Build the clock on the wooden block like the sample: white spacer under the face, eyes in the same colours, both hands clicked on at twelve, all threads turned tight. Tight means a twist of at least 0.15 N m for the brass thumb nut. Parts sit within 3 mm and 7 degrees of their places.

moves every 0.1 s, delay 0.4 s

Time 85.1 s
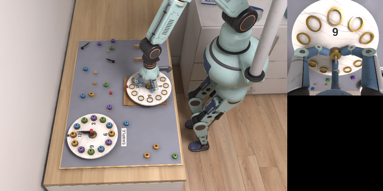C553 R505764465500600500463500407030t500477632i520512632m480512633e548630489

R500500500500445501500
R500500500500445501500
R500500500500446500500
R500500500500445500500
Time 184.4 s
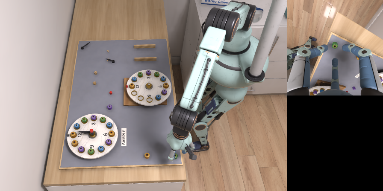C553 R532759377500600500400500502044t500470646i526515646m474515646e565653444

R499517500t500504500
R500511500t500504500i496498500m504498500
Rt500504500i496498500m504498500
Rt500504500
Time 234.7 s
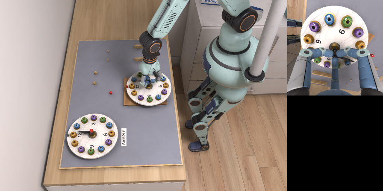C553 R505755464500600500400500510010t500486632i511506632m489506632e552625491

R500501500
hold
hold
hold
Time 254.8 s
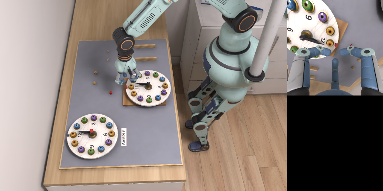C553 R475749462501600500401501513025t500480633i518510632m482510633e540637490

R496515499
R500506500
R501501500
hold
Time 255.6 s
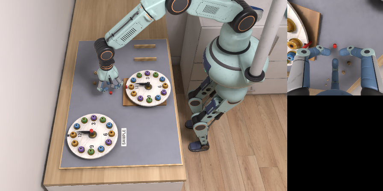C553 R457762461500600500402500519025t500480633i518510632m482510633e527656488

R500519500
R500522500
R501520500
R500515500
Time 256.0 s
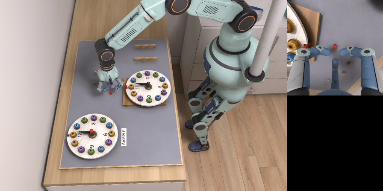C553 R458764461500600500402500519025t500480633i518510632m482510633e527656488

R500508500
hold
hold
hold
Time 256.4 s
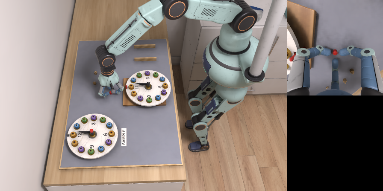C553 R458773461500600500402500519025t500480633i518510632m482510633e525661487

hold
Rt500505499i496498500m505497499
hold
Rt500505500
Rt500504500i496498500m504497500
Rt500503500i496498500m504498500
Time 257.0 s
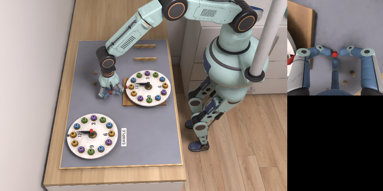C553 R458774461500600500402500519025t500480633i518510632m482510633e524662487

Rt500504500i496498500m504498500
Rt500504500i496497500m504498500
Rt500500499i499499500m501499500
Rt500502497i495497496m505497496
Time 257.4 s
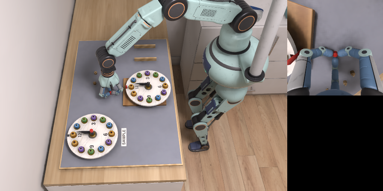C553 R458774461500600500402500519013t500486633i513508632m488507632e524662487

hold
R500499500t500503498
R500496500t500504498
R500490500i495497496m505497496
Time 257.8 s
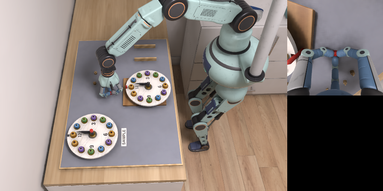C553 R458774461500600500402500519009t500488633i511506633m490506633e525662487

R501484500t500505497
R504475500t500506496i494496495m506496495
R509465500
R518461500t500507496i492495494m508495494
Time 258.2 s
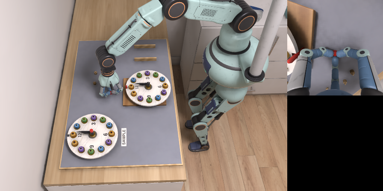C553 R458773461500600500402500519008t500487632i510506632m490506632e525662487

R529464501
R539473501t500508495i491494493m509494493
R545483501
R549492501
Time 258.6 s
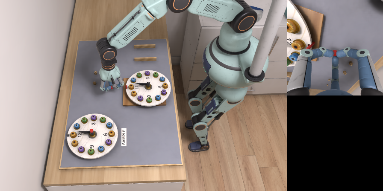C553 R460760461500600500402500519008t500487632i510506632m490506632e528654488

R550497501
R548501501
R545503501
R538504501
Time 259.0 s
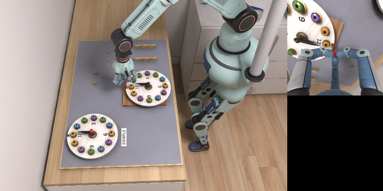C553 R478750461499600500402499519008t500487633i510506632m490506632e540637490

R525506501
R513506500
R505503500
hold
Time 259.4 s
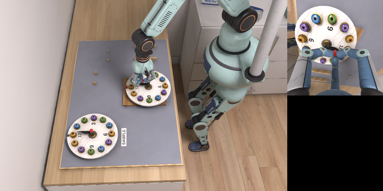C553 R499750462499600500402499519008t500487633i510506632m490506632e551626491

hold
hold
hold
R499503503
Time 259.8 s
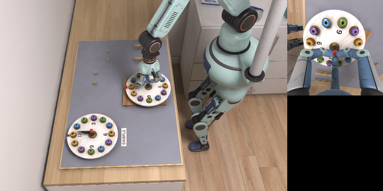C553 R504752462500600500402500519008t500487633i510506632m490506632e554624491

R499506506
R499506506
R499504504
R499503502
R499503500
Rt500508494i492493493m508493493
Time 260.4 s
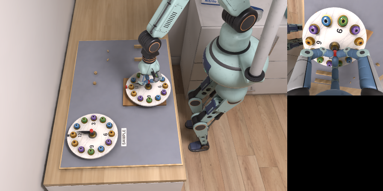C553 R504753463500600500402500519008t500487633i510506632m490506632e553625491

R500501500
hold
hold
hold
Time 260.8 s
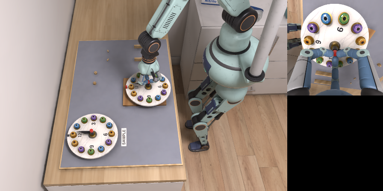C553 R504755464500600500402500519008t500487633i510506632m491506632e552626491

R500503500t500511493i489492491m511492491
R500506500t500516487i482488483m518488483
R500509500t500519485i479486478m521486478
R500512500m521485478
R499514500i477487478m523487477
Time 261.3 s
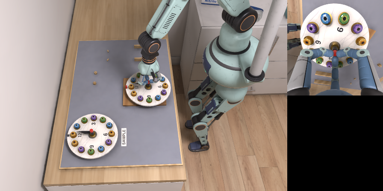C553 R504755464500600500402500519008t500487633i510506632m491506632e552626491

R499516501t500518486
hold
hold
hold
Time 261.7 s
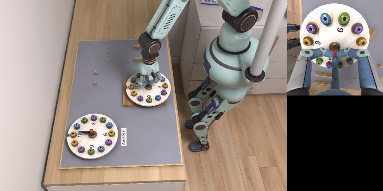C553 R504756464500600500402500519009t500487632i511507632m490506632e551626491

R500511500
R500506500
R499502500
R499499500
R499497501
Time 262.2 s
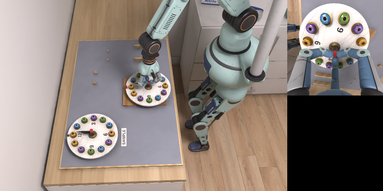C553 R504756464499600500402500519009t500487630i511507631m490506631e551626491

R499496500
R500496500
Rt500518485i477486476m523486476
hold
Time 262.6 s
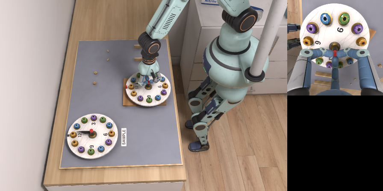C553 R504756464500600500402500519008t500487632i510506632m490506632e552626491

hold
hold
R500499500500502500500
R500499500500503500500
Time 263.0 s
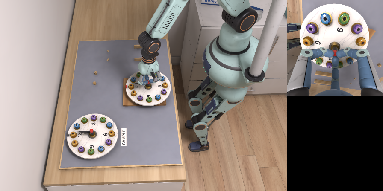C553 R503755464500600500402500519008t500487632i510507632m491506632e552626491

R500501500
R500503500
R500502500
hold
hold
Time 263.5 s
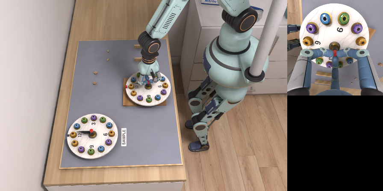C553 R503755464500600500402500521008t500487632i510506633m491506633e552626491

Rt500510493i487492489m513492489
Rt500500499i499500500m501500500
Rt500498500i502501500m498501500
Rt500496500i504502500m496502500
Rt500489500i510506500m489507500
Rt500489500
Rt500493500
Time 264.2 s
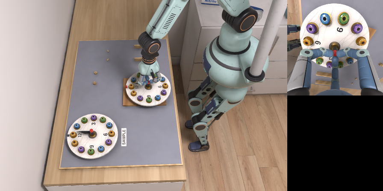C553 R504756464500600500402500521008t500487632i510506633m491506633e552626491

Rt500498500
hold
Rm499500500
R500498500
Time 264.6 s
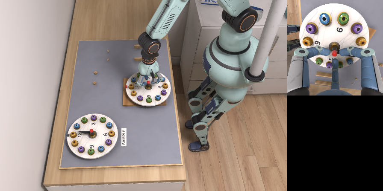C553 R503756464500600500402500521029t500476632i519511632m481511632e551626491

R500493500
R500487500
R500482500
R502476501
R506469503
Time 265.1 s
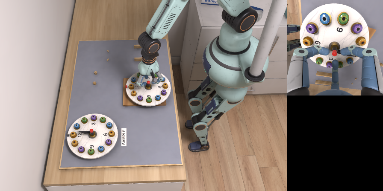C553 R503755464500600500402500521032t500475632i520512632m479512633e552626491

R513470506
R519478510
R520487510
R517494508
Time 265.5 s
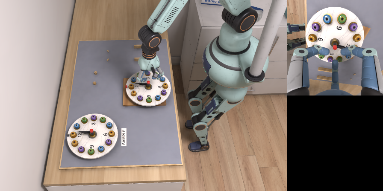C553 R504746464500600500402500521032t500476632i520512632m479512633e556622493

R511499505
R504500502
hold
hold
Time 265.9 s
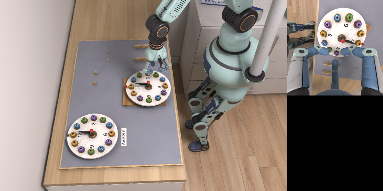C553 R512737468500600500402500521032t500476632i520512632m479512633e566615498

hold
hold
hold
hold
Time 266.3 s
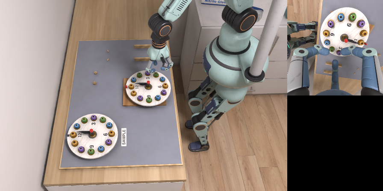C553 R514737469500600500402500521032t500476632i520512632m479512633e568614499

hold
hold
hold
hold
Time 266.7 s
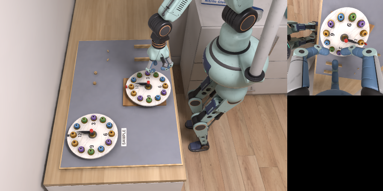C553 R514737469500600500402500521032t500476632i520512632m479512633e568614499

hold
hold
hold
hold
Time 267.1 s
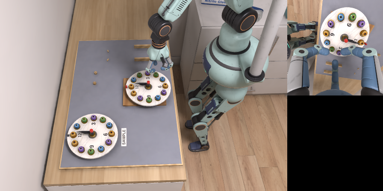C553 R514737469500600500402500521032t500476632i520512632m479512633e568614499

done
